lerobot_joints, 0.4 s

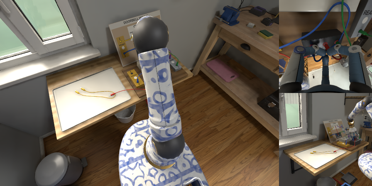R joints -1 35 -20 96 -13 53 104, 500 -203 938, -13 -35 -93, -34 -86 37, 5, tips 0 -7 126, 11 6 125, -11 6 125. Torso joints 527. Base. Camera 5 126 1538, 51 -19 -84, -35 -94 0
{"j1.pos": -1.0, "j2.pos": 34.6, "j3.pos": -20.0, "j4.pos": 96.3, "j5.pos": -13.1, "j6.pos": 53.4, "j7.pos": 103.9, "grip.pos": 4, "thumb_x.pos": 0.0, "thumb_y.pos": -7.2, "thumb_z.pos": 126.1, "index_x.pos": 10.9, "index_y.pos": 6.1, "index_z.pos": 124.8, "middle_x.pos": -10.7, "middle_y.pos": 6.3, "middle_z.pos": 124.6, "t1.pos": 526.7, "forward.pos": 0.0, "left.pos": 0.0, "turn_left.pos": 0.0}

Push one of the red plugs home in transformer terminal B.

{"j1.pos": 17.1, "j2.pos": 32.6, "j3.pos": -10.2, "j4.pos": 96.0, "j5.pos": 4.2, "j6.pos": 51.9, "j7.pos": 82.6, "grip.pos": 14, "thumb_x.pos": 0.0, "thumb_y.pos": -17.9, "thumb_z.pos": 132.2, "index_x.pos": 15.7, "index_y.pos": 9.2, "index_z.pos": 132.5, "middle_x.pos": -15.5, "middle_y.pos": 9.2, "middle_z.pos": 132.4, "t1.pos": 526.6, "forward.pos": 0.1, "left.pos": 0.2, "turn_left.pos": 0.1}
